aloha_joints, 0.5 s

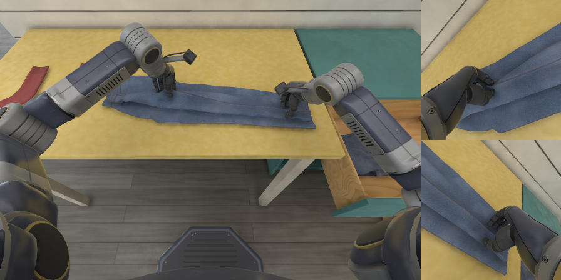R joints 60 61 -78 103 42 -76 35, 530 -254 822, 0 0 -100, 100 -1 0, 32, tips 15 24 124, 21 70 125, 4 70 125, -12 71 122, -28 72 109. L joints 32 74 -75 83 52 -83 46, 577 134 841, -17 0 -99, -99 0 17, 0, tips 15 -49 121, 23 -59 126, 4 -56 125, -13 -51 122, -28 -53 109. Torso joints 466. Base. Head 0 58. Camera 103 0 1313, 53 0 -85, 0 -100 0
[0.557, 1.288, -1.318, 1.451, 0.911, -1.445, 0.807, 0.00, 0.015, -0.049, 0.121, 0.023, -0.059, 0.126, 0.004, -0.056, 0.125, -0.013, -0.051, 0.122, -0.028, -0.053, 0.109, 1.056, 1.058, -1.359, 1.793, 0.727, -1.329, 0.610, 0.33, 0.015, 0.024, 0.124, 0.021, 0.070, 0.125, 0.004, 0.070, 0.125, -0.012, 0.071, 0.122, -0.028, 0.072, 0.109, 0.466, 0.000, 0.000, 0.000, 0.000, 1.012]

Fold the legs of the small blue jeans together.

[0.557, 1.288, -1.318, 1.450, 0.911, -1.445, 0.807, 0.00, 0.021, -0.079, 0.101, 0.019, -0.033, 0.114, 0.005, -0.045, 0.119, -0.013, -0.051, 0.122, -0.028, -0.053, 0.109, 1.060, 1.047, -1.368, 1.789, 0.717, -1.318, 0.607, 0.33, 0.015, 0.023, 0.124, 0.021, 0.070, 0.125, 0.004, 0.070, 0.125, -0.012, 0.071, 0.122, -0.028, 0.073, 0.109, 0.466, 0.000, 0.000, 0.000, -0.002, 1.011]
